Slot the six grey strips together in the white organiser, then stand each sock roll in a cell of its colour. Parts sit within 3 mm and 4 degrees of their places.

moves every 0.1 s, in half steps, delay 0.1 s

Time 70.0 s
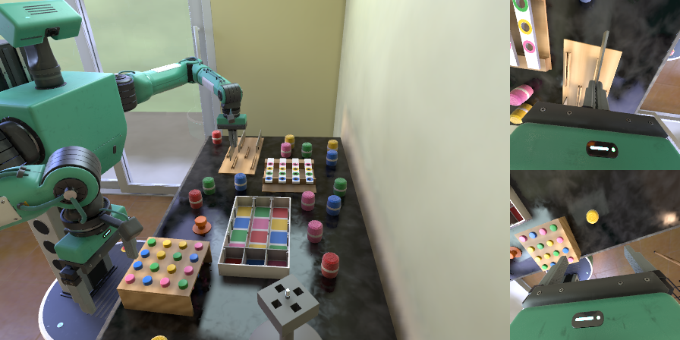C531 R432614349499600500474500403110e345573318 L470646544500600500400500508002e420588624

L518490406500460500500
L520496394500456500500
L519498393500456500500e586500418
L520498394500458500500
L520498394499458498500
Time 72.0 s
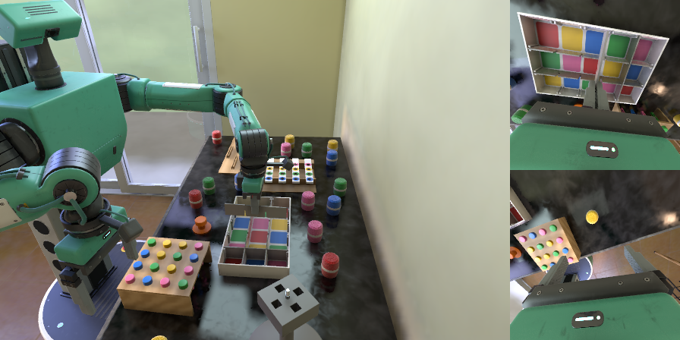C531 R432614348499600500474500403110e345573318 L494646435500600500489500401002e469591525

L505538479
L503540488
L502532496e496514491
L500518503e498508494
Le499504496
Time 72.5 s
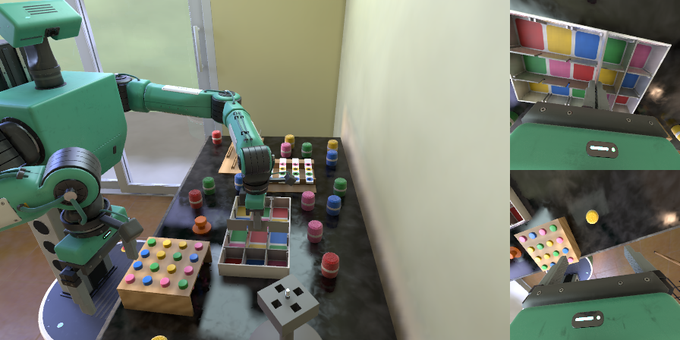C531 R432614348499600500474500403110e345573318 L495655431500600501490501400002e468596519

L498498501
hold
hold
hold
L500502503
L500508503
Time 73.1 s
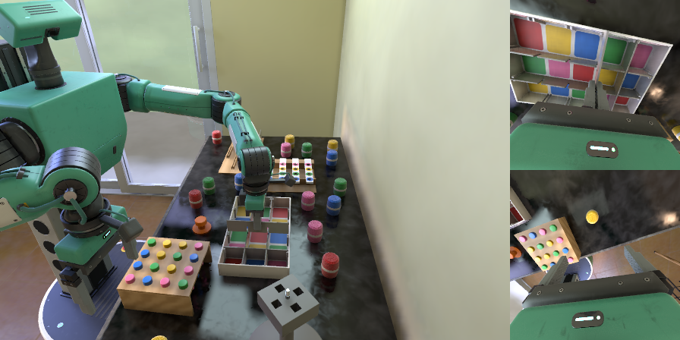C531 R432614348499600500474500403110e345573318 L495656430500600500490500400002e468596519

L500510503
L498510501
L498510501
L500512503
hold
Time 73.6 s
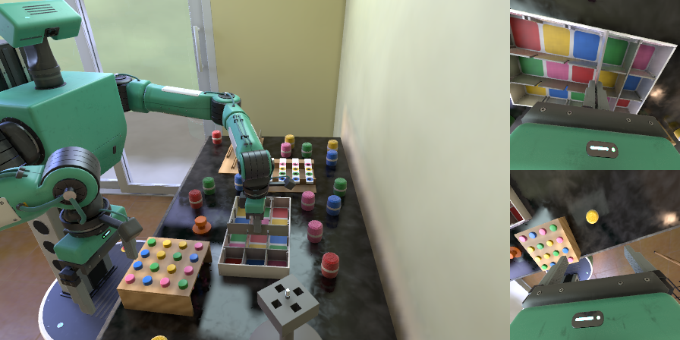C531 R432614348500600500474500403110e345573318 L495658430500600500490500400002e468597518

L500508503
L500506503
hold
hold
L500508503
L500510503
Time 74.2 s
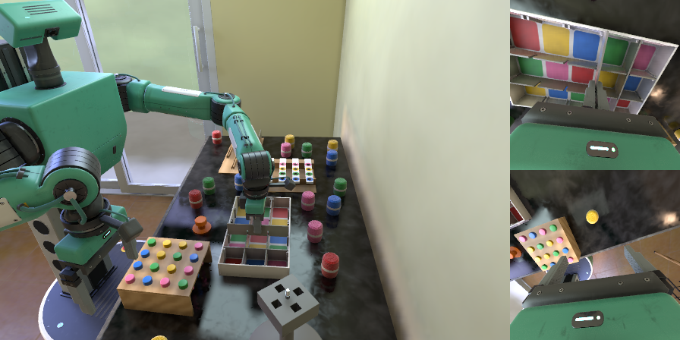C531 R432614348499600500474500403110e345573318 L495659430500600500490500400002e468598518

L500512503
L500512503
hold
hold
hold
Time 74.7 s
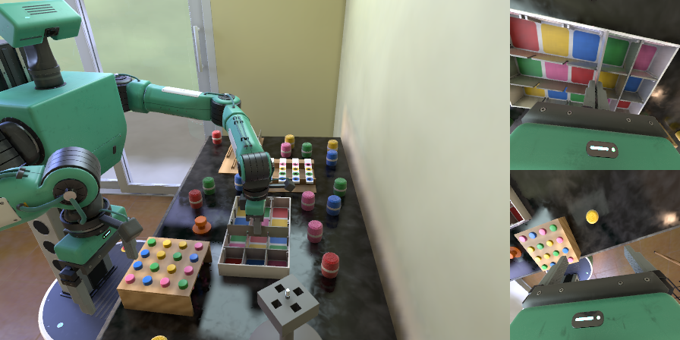C531 R432614348499600500474500403110e345573318 L495660430500600500490500400002e467598518

L500516503
L500528503
L500538503
L500540503
L500536503e496514495
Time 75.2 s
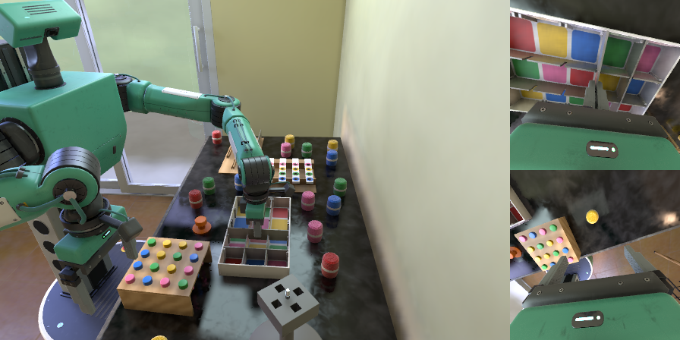C531 R432614348499600500474500403110e345573318 L495664430500600500490500400002e467601518

L500532503
L500522503
L500522503
L500524503
hold
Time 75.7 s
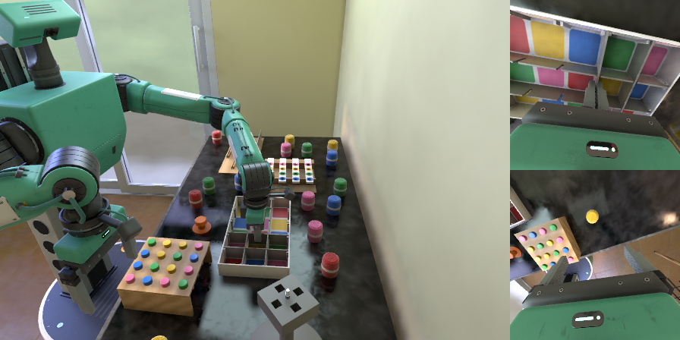C531 R431614348500600500474500403110e345573318 L495667430500600500490500400002e467602518

hold
L500512503
L500504503500500500521
L500502503
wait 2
L497490502
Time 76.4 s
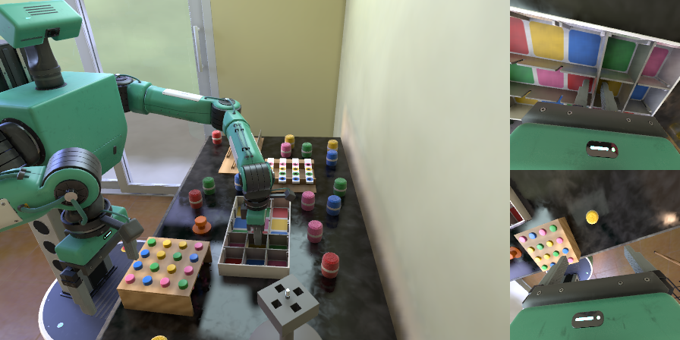C531 R432614348499600500474500403110e345573318 L495668430500600501490501400023e467602518

L498470504
L500448507
L499436526
L498436546500502500500e510468545
L501458566500516500500e510478562
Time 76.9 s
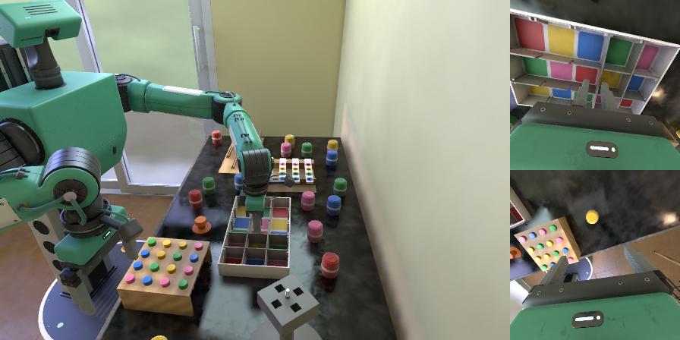C531 R432614348499600500474500403110e345573318 L495656434501600500490500400023e468597521

L500480579500530500500e508488573
L499496594501534502500e505496585
L501498603500532503500e501496593
L501498608500530503500
L501498608500530500500
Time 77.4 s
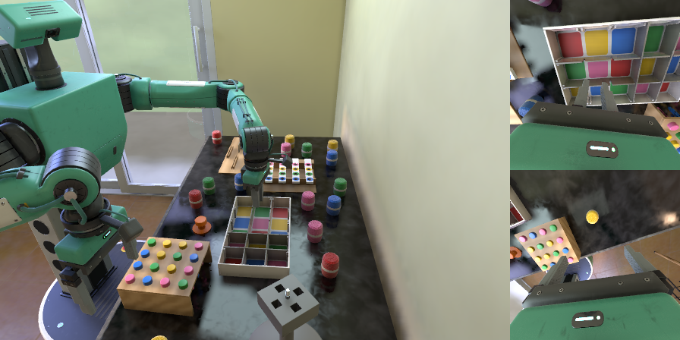C531 R432614348499600500474500403110e345573318 L495652455500600500467500406023e470593544

L500500609500532500500
L500500609501530502500
L502498609501530502500e472494594
L501500608500530500500e469494587
L501500608500530500500e463494589
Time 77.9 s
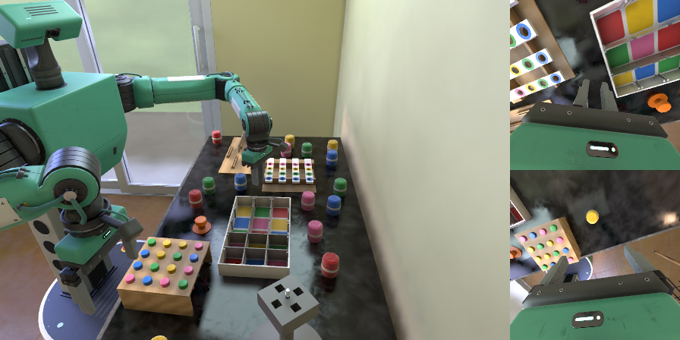C531 R432614348499600500474500403110e345573318 L495652488500600500438500421023e464593572

L501500608500530500500
L501498608500530500500
L500498606500530500500
L501500610501532502500
L501500608503532500500e448490567
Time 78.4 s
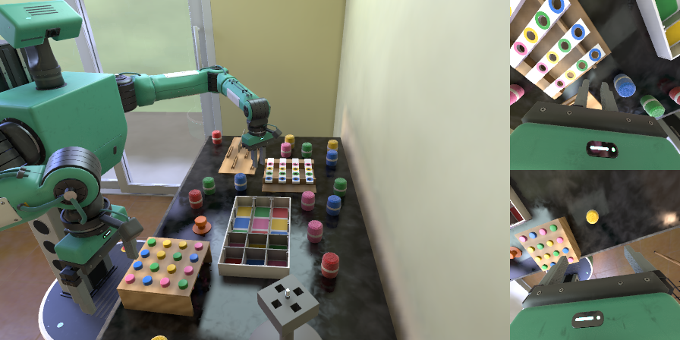C531 R432614348499600500474500403110e345573318 L495652517500600499418500442023e451592596

L501500608502530499500
L500498606500530500500
L500500606500530500500
L501498608500530500500
L501498608500532500500
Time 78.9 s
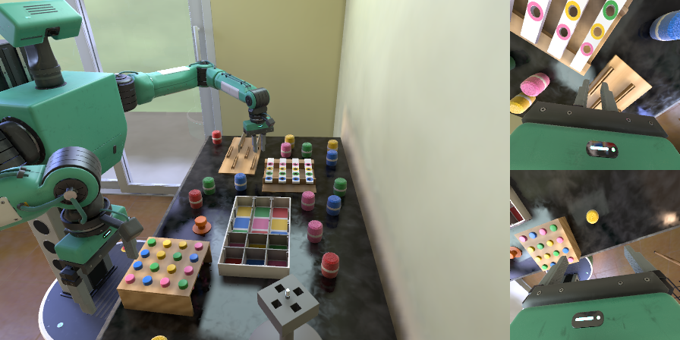C531 R432614349499600500474500403110e345573318 L495652544500600500406500466023e435591613

L501500608500532500500
L501500608502530499500
L501498608502530499500
L502498605500530500500
L500500596500528500500
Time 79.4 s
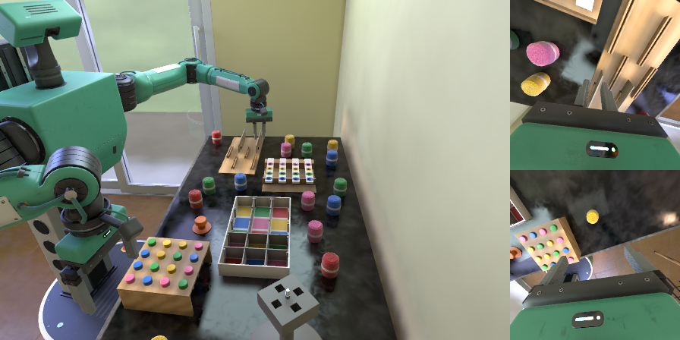C531 R432614349499600500474500403110e345573318 L495652577500600500400500498023e418589625

L499504574500524500500
L500510552502518499500
L501520529
L498526514
L498518504500500500500
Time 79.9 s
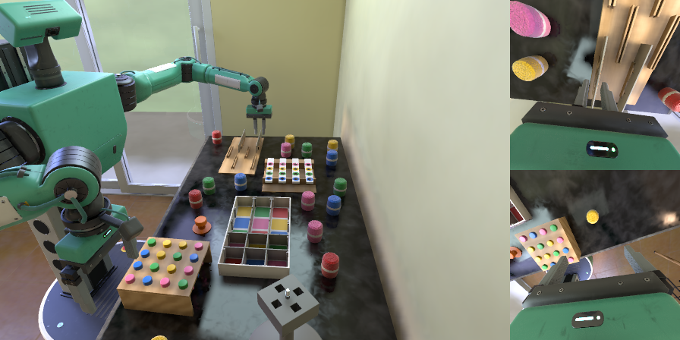C531 R432614349499600500474500403110e345573318 L495656593500600500401500514023e411589628

hold
L497498500
L497498500
hold
hold
L499498498
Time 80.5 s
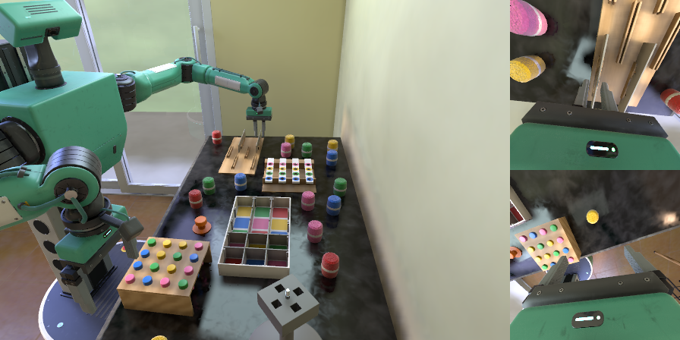C531 R432614349499600500474499403110e345573318 L495658593500600500401500514023e411589628

L498498497
hold
hold
hold
L494514502500498500500
L489530505
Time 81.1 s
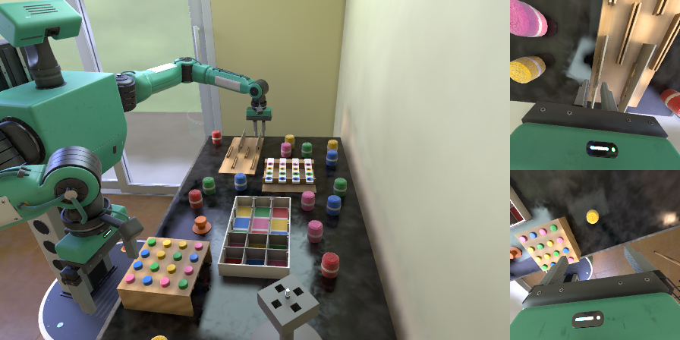C531 R432614349499600500474499403110e345573318 L495658592500600500401500514023e411589628

L491536504499498498500
L496532501
L498520501
hold
hold
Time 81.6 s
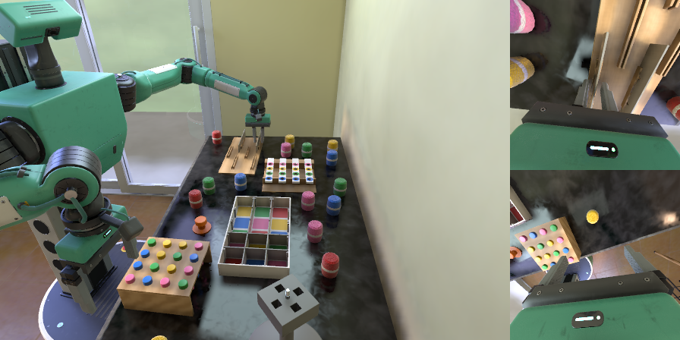C531 R432614349499600500474499403110e345573318 L494666593500600500401500512023e411590629

L499496498500500500477
hold
hold
hold
L497494500
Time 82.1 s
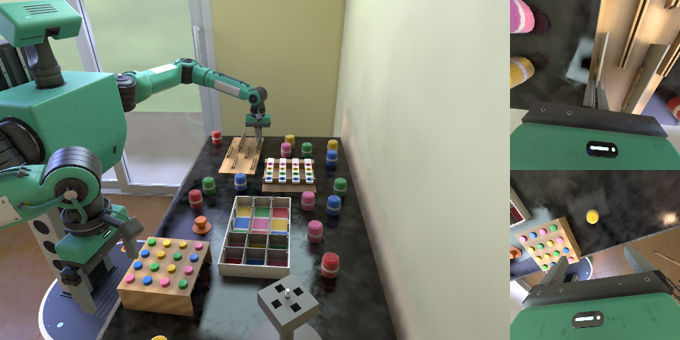C531 R432614349499600500474500403110e345573318 L494666593500600500401500512002e411590628

L497470500
L499442498
L498424494
L497420485501498502500
L497432465501492502500
